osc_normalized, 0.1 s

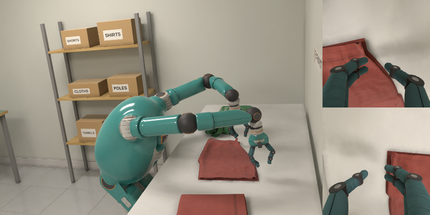R 706 -168 77, 15 2 -99, -97 -21 -15, 37, tips 0 -28 146, 12 27 147, -12 26 147. L 562 175 77, 15 -2 -99, 96 -23 15, 37, tips 0 28 145, 12 -27 147, -12 -26 146. Base. Camera 819 -1699 809, -34 90 -27, 94 33 -11

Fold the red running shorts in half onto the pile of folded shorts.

[-0.028, 0.034, 0.020, -0.001, 0.012, 0.089, 0.34, 0.000, -0.007, 0.000, 0.000, 0.007, -0.001, 0.000, 0.010, -0.003, -0.046, -0.052, 0.020, 0.003, 0.021, -0.093, 0.34, 0.000, 0.007, 0.000, 0.000, -0.011, 0.000, 0.000, -0.011, 0.000, 0.000, 0.000, 0.000]
